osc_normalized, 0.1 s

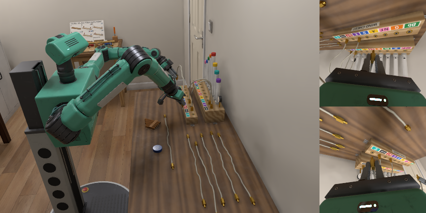R 608 184 169, 45 36 -82, -67 74 -4, 15. L 609 523 197, 62 -33 -71, 46 89 -1, 15. Base. Camera 449 -1183 921, 2 87 -49, 100 -6 -6

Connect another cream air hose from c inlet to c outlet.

[-0.040, 0.121, -0.004, 0.024, -0.033, -0.133, 1.00, 0.165, -0.049, -0.034, -0.005, -0.002, -0.079, 1.00, 0.000, 0.000, 0.000]
